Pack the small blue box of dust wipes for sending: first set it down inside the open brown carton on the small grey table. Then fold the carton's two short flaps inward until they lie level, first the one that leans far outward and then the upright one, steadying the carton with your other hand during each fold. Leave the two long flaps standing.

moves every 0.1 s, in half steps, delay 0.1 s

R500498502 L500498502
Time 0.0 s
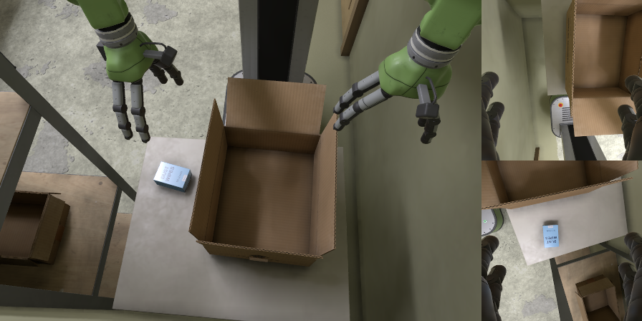C566 R453640341512597479470483406126t518426647i518574647m482574647r482426647e460618420 L555633326489598486401491513126t518574647i518426647m482426647r482574647e565604405

R500504504500498502500
R500512504500492504500
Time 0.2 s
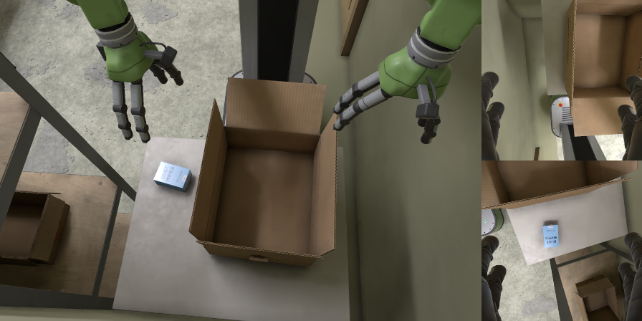C566 R453640341511597479470483406126t518426647i518574647m482574647r482426647e460618420 L555633326489598486401491513126t518574647i518426647m482426647r482574647e565604405

R498526506498484506500 L502500504
R496542508498476510500
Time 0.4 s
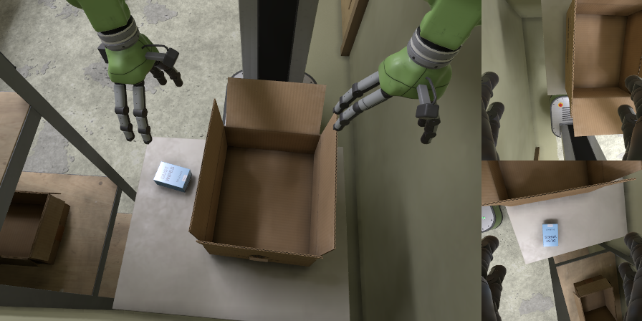C566 R453642342511597479475482405126t518426647i518574647m482574647r482426647e460619420 L555633326489598486401491513126t518574647i518426647m482426647r482574647e565604405

R494562510497466516500
R492576510495456520500
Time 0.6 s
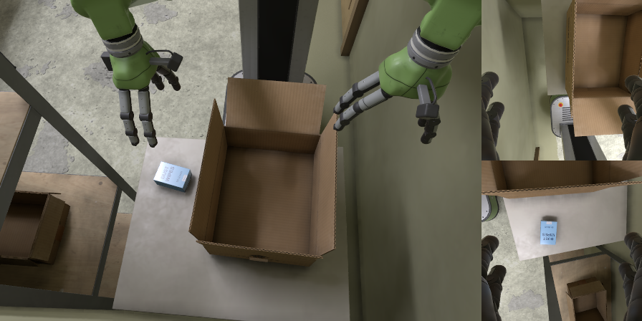C566 R452647342508597479486481403126t518426647i518574647m482574647r482426647e460622421 L555633326489598486401491513126t518574647i518426647m482426647r482574647e566605405

R489586511493450524500
R489590513493446526500
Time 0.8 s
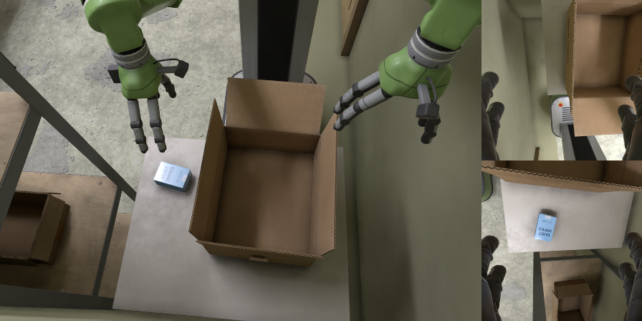C566 R451657343504598478505478403126t518426647i518574647m482574647r482426647e461628424 L555633326489598486401491513126t518574647i518426647m482426647r482574647e566604405

R489592513495444526500e512550539
R489592513495444526500e510542543
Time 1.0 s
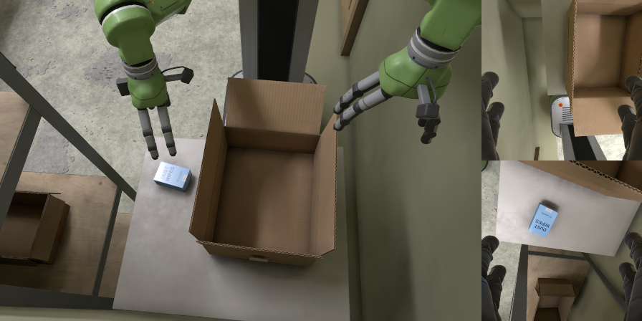C566 R450667344499597476528477407126t518426647i518574647m482574647r482426647e463635428 L555633326489598486401491513126t518574647i518426647m482426647r482574647e566604405

R489590511493444526500
R489590511493442528500
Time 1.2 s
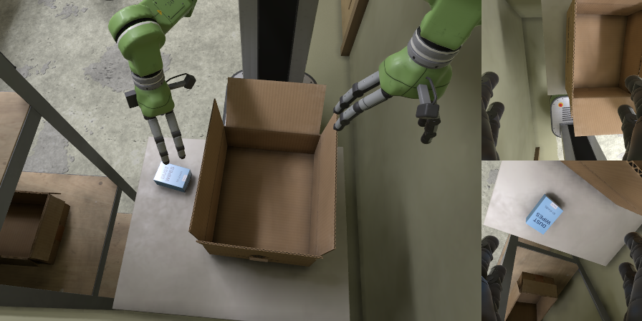C566 R448677345496596474550479416126t518426647i518574647m482574647r482426647e464639433 L555633326489598486401491513126t518574647i518426647m482426647r482574647e566605405

R487592513493442528500 L500498502
R487592513493444526500
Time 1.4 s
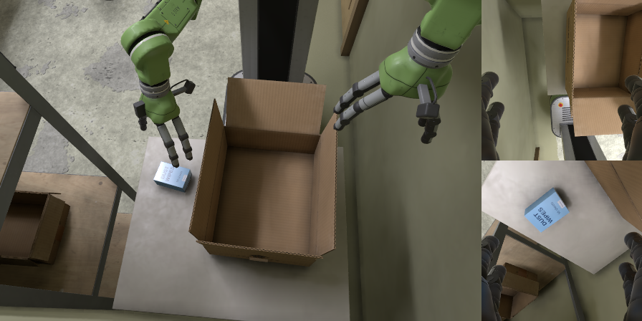C566 R447687346492595470569484430126t518426647i518574647m482574647r482426647e465645438 L555633326489598486401491513126t518574647i518426647m482426647r482574647e566605405

R489590513495450524500
R489588511495456522500
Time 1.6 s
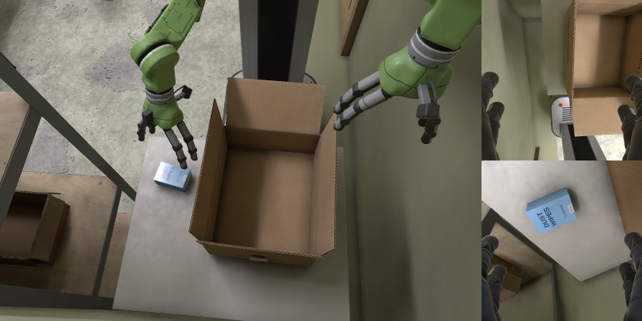C566 R445698347490593466584489446126t518426647i518574647m482574647r482426647e466650443 L555633326489598486401491513126t518574647i518426647m482426647r482574647e565604405

R490582505495464518500
R490576503495472514500
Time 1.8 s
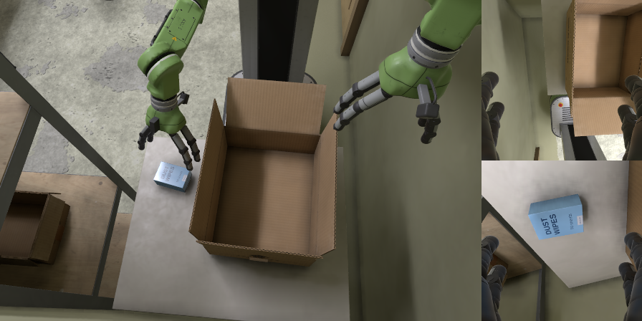C566 R444707348489592463592495461126t518426647i518574647m482574647r482426647e466653447 L555633326489598486401491513126t518574647i518426647m482426647r482574647e565605405

R492562500496482508500
R496546498498492504500
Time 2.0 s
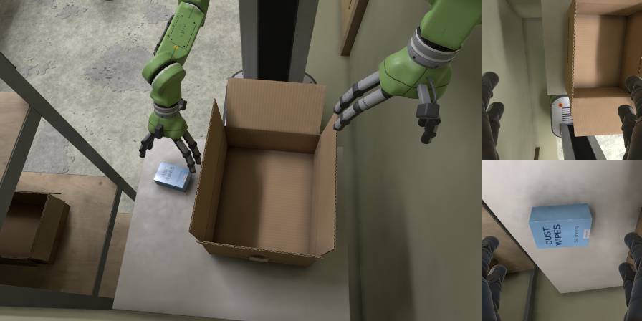C566 R443715348488591460595499470126t518426647i518574647m482574647r482426647e466656448 L555633326489598486401491513126t518574647i518426647m482426647r482574647e565605405

R498530498
R498520498
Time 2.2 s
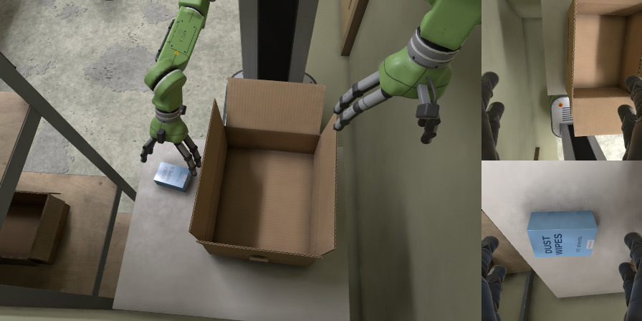C566 R443719347488591460596500472126t518426647i518574647m482574647r482426647e466658448 L555633326489598486401491513126t518574647i518426647m482426647r482574647e565605405

R500510500500500500500
hold
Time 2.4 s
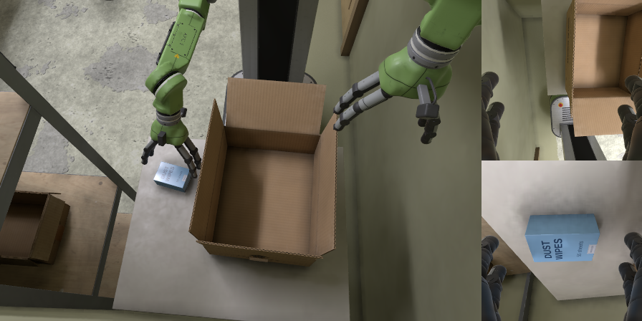C566 R443722347488591460596500472126t518426647i518574647m482574647r482426647e466659448 L555633326489598486401491513126t518574647i518426647m482426647r482574647e565605405

hold
R500498502
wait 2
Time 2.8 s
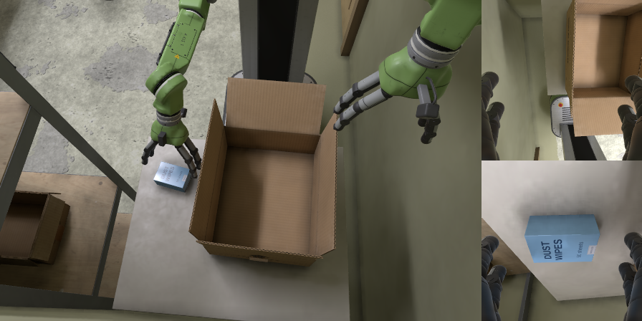C566 R443722347488591460596500472126t518426647i518574647m482574647r482426647e466659448 L555633326489598486401491513126t518574647i518426647m482426647r482574647e565605405

hold
R500498502
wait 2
R498506498t500503500i500497500m500497500r500503500
R498518494t500509500i500491500m500491500r500509500
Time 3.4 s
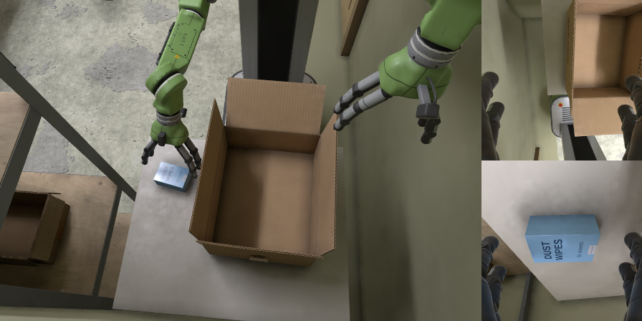C566 R443722347488591460596500472126t518426647i518574647m482574647r482426647e466659448 L555633326489598486401491513126t518574647i518426647m482426647r482574647e565605405

R497532488t500512500i500488500m500488500r500512500
R495542482t500510500i500489500m500489500r500511500
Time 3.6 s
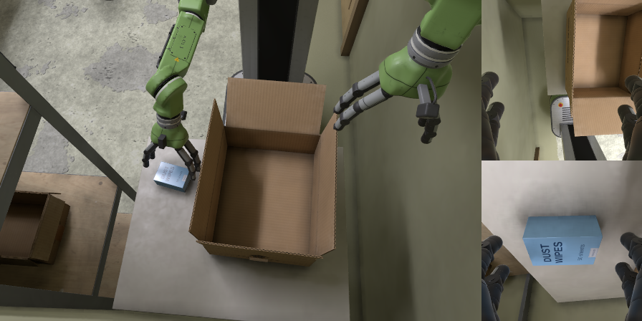C566 R442725346488591460596500472119t518432647i518567647m482567647r482433647e466659447 L555633326489598486401491513126t518574647i518426647m482426647r482574647e565605405

R497536484498500500500t500507500i500489500m500489500r500511500
R498524492t500506500i500489500m500489500r500511500
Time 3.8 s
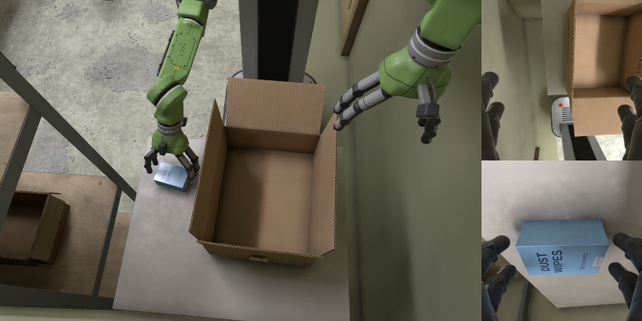C566 R442730343488591460596500472105t518439647i518560647m482560647r482440647e465660444 L555633326489598486401491513126t518574647i518426647m482426647r482574647e565605405

R500510498t500505500i500489500m500489500r500511500
R500500500t500506500i500489500m500489500r500511500
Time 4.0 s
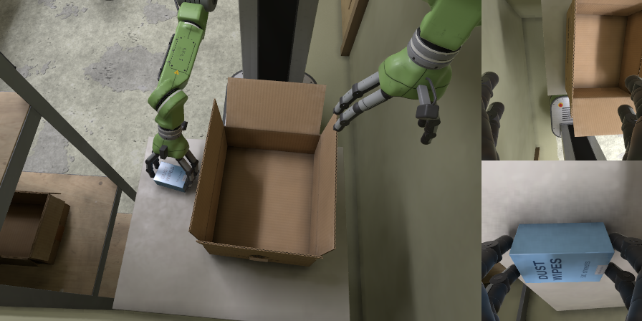C566 R442732342488591459596500472094t518443647i518553647m482553647r482447647e465660442 L555633326489598486401491513126t518574647i518426647m482426647r482574647e565605405

Rt500507500i500497500m500497500r500499500
Rt500508500i500502500m500502500
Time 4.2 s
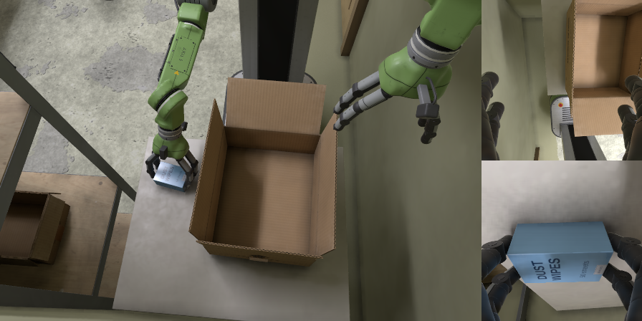C566 R442732342488591459596500472089t518445647i518551647m482551647r482448647e465661442 L555633326489598486401491513126t518574647i518426647m482426647r482574647e565605405

Rt500498500i500497500m500497500r500504500
Rt500503500i500486500m500486500r500513500
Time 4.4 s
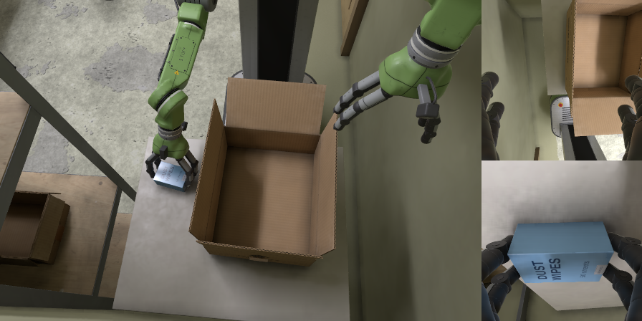C566 R442732342488590459596500472087t518448647i518551647m482551647r482447647e465661442 L555633326489598486401491513126t518574647i518426647m482426647r482574647e565605405

Rt500508500i500476498m500477498r500521499
Rt500513500i500477498m500477498r500523499
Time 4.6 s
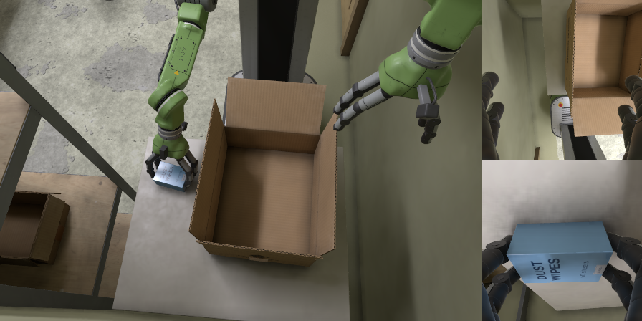C566 R442732342488591459596500472087t518447647i518550647m482550647r482448647e465661442 L555633326489598486401491513126t518574647i518426647m482426647r482574647e565605405

Rt500513500r500524499
Ri500481499m500480499
hold
R500490502
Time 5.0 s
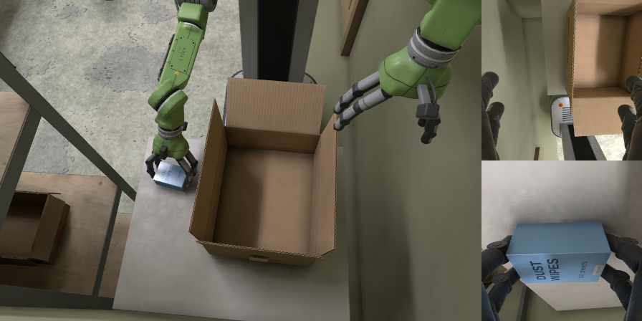C566 R442732342488591459596500472083t518448647i518547647m482547647r482448647e465661442 L555633326489598486401491513126t518574647i518426647m482426647r482574647e565605405

R500480502e500490498
R502464502e500486500
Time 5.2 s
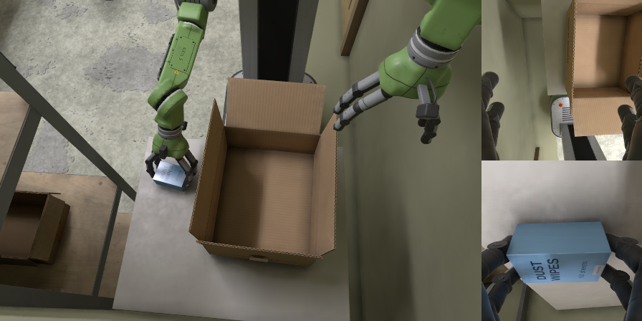C566 R442731342488591459596500472083t518448647i518547647m482548647r482449647e465660442 L555633326489598486401491513126t518574647i518426647m482426647r482574647e565605405

R502448498
R504430496500498500500
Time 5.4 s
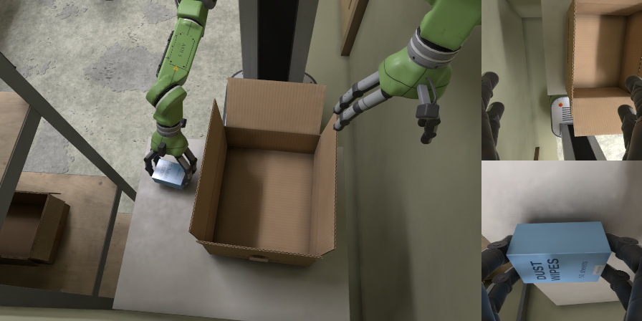C566 R442728342488590459596500472083t518448647i518547647m482548647r482449647e465659443 L555633326489598486401491513126t518574647i518426647m482426647r482574647e565604405

R506414492498496500500
R509404486498496502500
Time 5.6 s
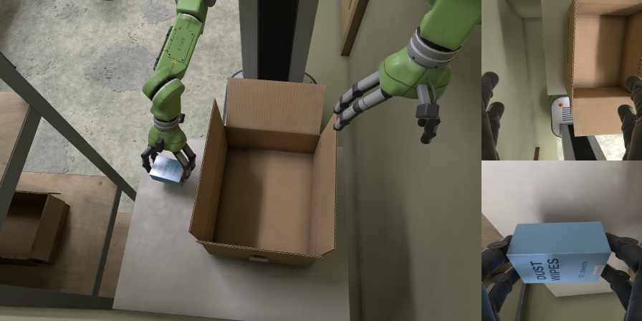C566 R442718341489590459596500473083t518448647i518547647m482548647r482449647e465657443 L555633326489598486401491513126t518574647i518426647m482426647r482574647e565604405

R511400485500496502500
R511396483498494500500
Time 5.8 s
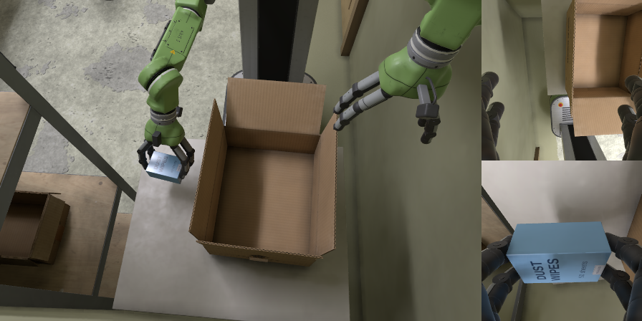C566 R443710340489590458597500474083t518448647i518547647m482548647r482449647e465655443 L555633326489598486401491513126t518574647i518426647m482426647r482574647e565604405

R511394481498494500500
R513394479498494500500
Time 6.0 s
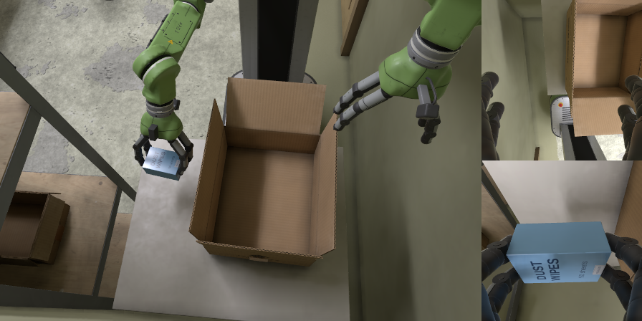C566 R444696338490589456597500477083t518448647i518547647m482548647r482449647e465652441 L555633326489598486401491513126t518574647i518426647m482426647r482574647e565604405

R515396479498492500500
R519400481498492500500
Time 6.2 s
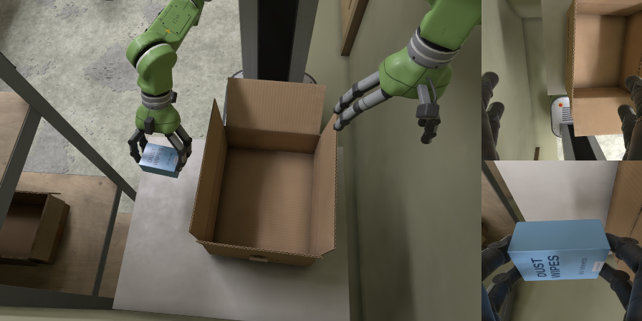C566 R446685335490589455598500479082t518448647i518547647m482542647r482455647e465649438 L555633326489598486401491513126t518574647i518426647m482426647r482574647e565604405

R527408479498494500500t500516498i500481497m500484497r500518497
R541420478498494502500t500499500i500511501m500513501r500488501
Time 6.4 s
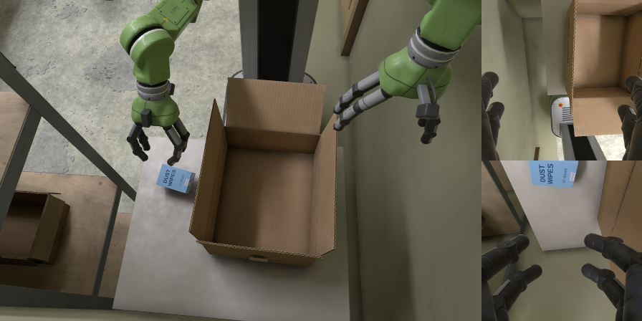C566 R448674333492589454598500482054t518460647i518530646m482529646r482470646e465645435 L555633326489598486401491513126t518574647i518426647m482426647r482574647e565604405

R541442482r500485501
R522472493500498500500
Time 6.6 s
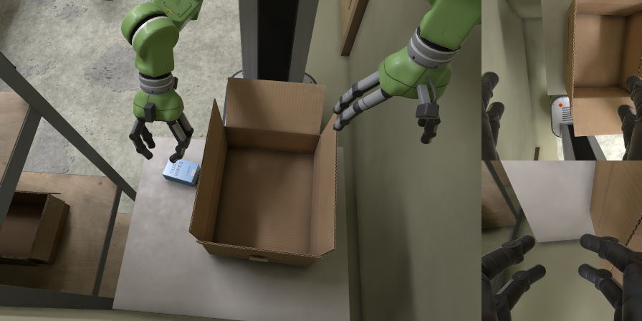C566 R452668331492588454599500483046t518465646i518527645m482526645r482473645e466641431 L555633326489598486401491513126t518574647i518426647m482426647r482574647e565604405

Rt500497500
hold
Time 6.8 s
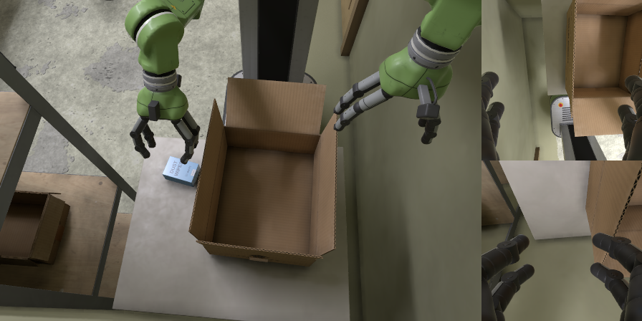C566 R455664330492588454599500484067t518458647i518541647m482541647r482459647e466640430 L556633326489598486401491513126t518574647i518426647m482426647r482574647e565604405

hold
R498504506t500494500i500507500m500506500r500494500
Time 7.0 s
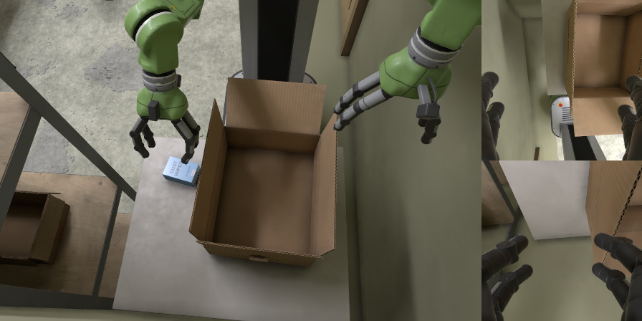C566 R455665330492588454599500484068t518458647i518542647m482543647r482458647e466640430 L555633326489598486401491513126t518574647i518426647m482426647r482574647e565604405

R494510510t500488500i500512500m500512500r500488500
R485524515500502500500t500484500i500516500m500516500r500483500
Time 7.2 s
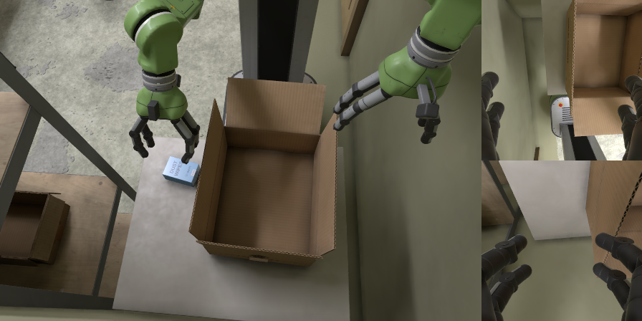C566 R454665330492588454599500484075t518455647i518545647m482545647r482455647e466640430 L555633326489598486401491513126t518574647i518426647m482426647r482574647e565604405

R477536523502504500500t500483500i500518500m500518500r500482500
R472552531502506500500t500483500i500518500m500518500r500482500
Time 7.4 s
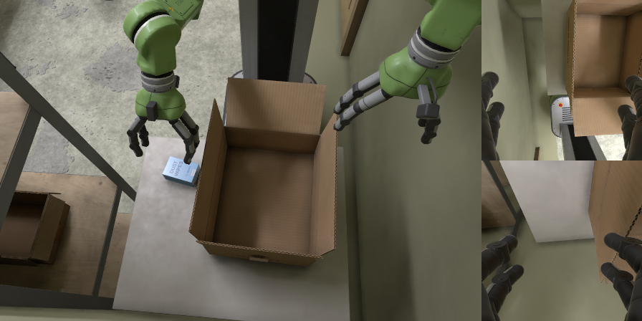C566 R452668332492588454599500483096t518444647i518555647m482556647r482444647e466641432 L556633326489598486401491513126t518574647i518426647m482426647r482574647e565604405

R470566539502506500500t500487500i500516499m500516499r500485499
R476576543502506498500m500509499
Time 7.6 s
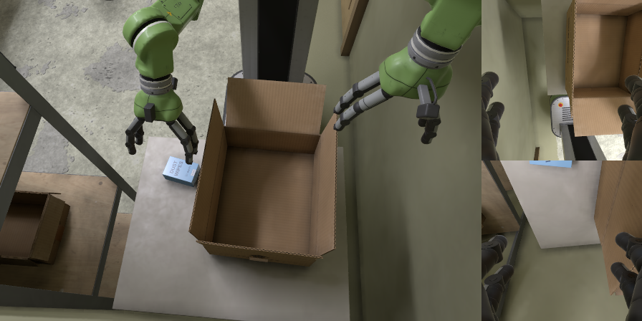C566 R449675335491589455598500481119t518432647i518568647m482568647r482433647e465644435 L555633326489598486401491513126t518574647i518426647m482426647r482574647e565604405

R484580543502506498500t500495500r500496500
R498584542502506500500
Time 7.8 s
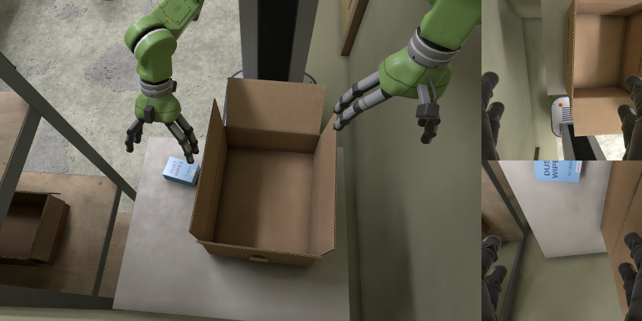C566 R447684340491589456598500479126t518428647i518574646m482573646r482427646e465648440 L555633326489598486401491513126t518574647i518426647m482426647r482574647e565604405

R508586542502506500500
R512586541502506500500
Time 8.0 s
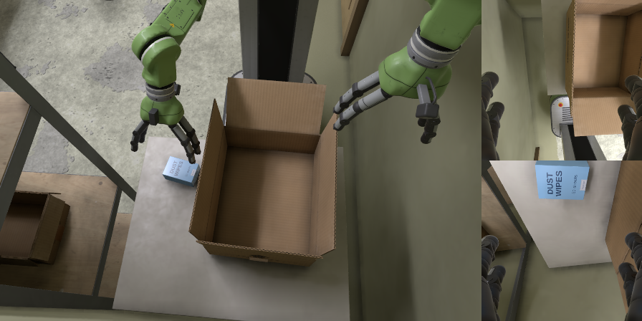C566 R447693344490590457597500477126t518425647i518574646m482573646r482426646e466652445 L555633326489598486401491513126t518574647i518426647m482426647r482574647e565604405

R512584535502506500500t500501500
R511578527502506498500
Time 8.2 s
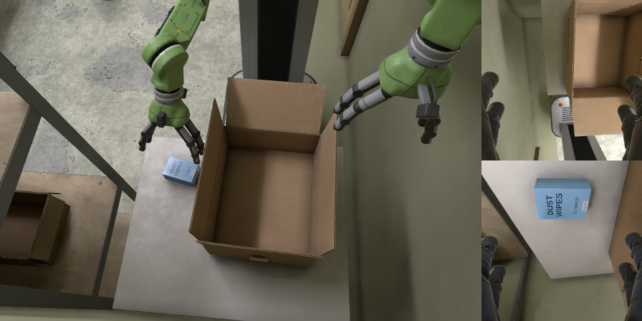C566 R448703349489590458597500474126t518425647i518574646m482573646r482426647e467655450 L555633326489598486401491513126t518574647i518426647m482426647r482574647e565604405

R507574518
R504560508500502500500
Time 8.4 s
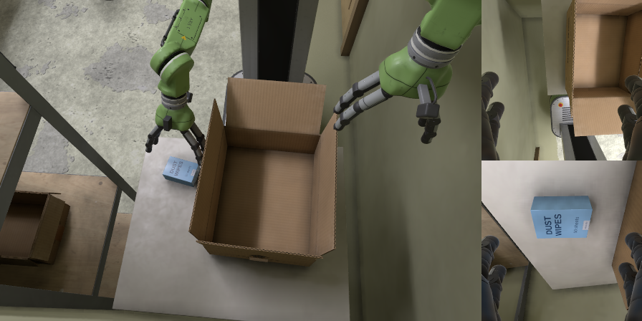C566 R449712351489591459596500472126t518426647i518574646m482573646r482426647e468658453 L555633326489598486401491513126t518574647i518426647m482426647r482574647e565604405

R502544502
R500528500
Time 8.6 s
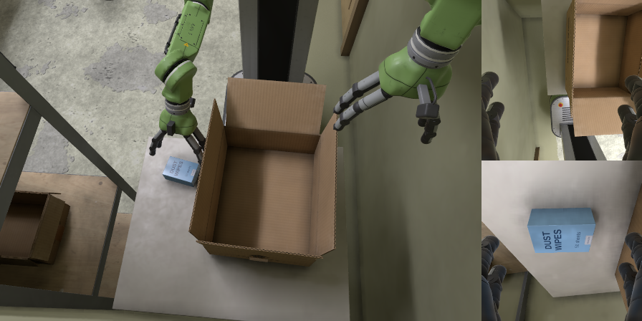C566 R449718351488591460596500472126t518426647i518574646m482573646r482426647e468660453 L555633326489598486401491513126t518574647i518426647m482426647r482574647e565604405

R498518500
hold
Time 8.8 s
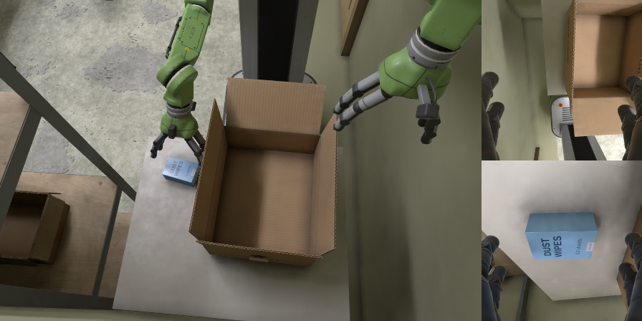C566 R449721351488591459596500472126t518426647i518574646m482573646r482426647e468660453 L555633326489598486401491513126t518574647i518426647m482426647r482574647e565604405

R500502502
hold
